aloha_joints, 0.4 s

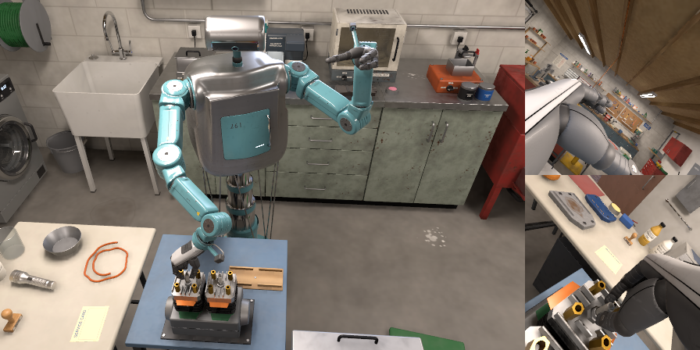R joints 76 22 -83 44 48 -101 125, 570 -356 996, 0 0 -100, -22 -98 1, 6, tips 15 32 125, 16 62 126, 7 44 69. L joints 74 22 -5 106 56 -68 84, 512 151 1592, 27 -96 5, -92 -28 -27, 96, tips 15 12 123, 21 -106 124, 4 -106 125. Torso joints 432. Base. Camera 1383 -419 2015, -73 28 -62, 36 93 0
[1.289, 0.377, -0.083, 1.850, 0.973, -1.184, 1.471, 1.00, 0.015, 0.012, 0.123, 0.021, -0.106, 0.124, 0.004, -0.106, 0.125, 1.319, 0.383, -1.444, 0.768, 0.836, -1.761, 2.178, 0.07, 0.015, 0.032, 0.125, 0.016, 0.062, 0.126, 0.007, 0.044, 0.069, 0.432, 0.000, 0.000, 0.000]

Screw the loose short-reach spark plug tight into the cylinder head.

[1.289, 0.377, -0.083, 1.850, 0.973, -1.184, 1.472, 1.00, 0.015, 0.012, 0.123, 0.021, -0.106, 0.124, 0.004, -0.106, 0.125, 1.319, 0.383, -1.444, 0.768, 0.836, -1.761, 2.178, 0.00, 0.005, 0.040, 0.124, 0.026, 0.054, 0.125, 0.007, 0.044, 0.068, 0.432, 0.000, 0.000, 0.000]
